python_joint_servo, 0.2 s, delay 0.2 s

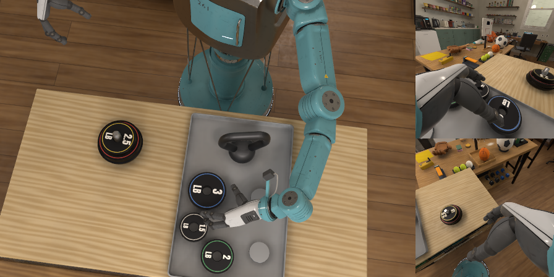R joints 101 60 -52 104 98 -103 93, 477 -258 293, -15 65 -74, 74 -43 -52, 85, tips 15 -3 124, 21 96 126, 4 97 126. L joints 87 40 -61 37 120 -72 -13, 658 302 124, -20 -68 -70, -96 28 0, 96, tips 15 9 124, 21 -102 125, 4 -102 125. Torso joints 250. Base. Camera 905 389 1313, -31 -16 -94, -50 87 1
right.servo_j([1.770, 1.051, -0.903, 1.809, 1.710, -1.800, 1.624])
right.gripper.move(0.085)
right.move_thumb(0.015, -0.003, 0.124)
right.move_index(0.021, 0.096, 0.126)
right.move_middle(0.004, 0.097, 0.126)
left.servo_j([1.512, 0.706, -1.068, 0.653, 2.099, -1.262, -0.234])
left.gripper.move(0.096)
left.move_thumb(0.015, 0.009, 0.124)
left.move_index(0.021, -0.102, 0.125)
left.move_middle(0.004, -0.102, 0.125)
torso.move(0.250)
base.move(0.000, 0.000, 0.000)

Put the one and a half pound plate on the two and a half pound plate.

right.servo_j([1.768, 1.047, -0.903, 1.801, 1.710, -1.800, 1.611])
right.gripper.move(0.084)
left.servo_j([1.520, 0.694, -1.073, 0.629, 2.092, -1.269, -0.241])
left.move_thumb(0.015, 0.008, 0.124)
base.move(0.038, 0.001, 0.005)
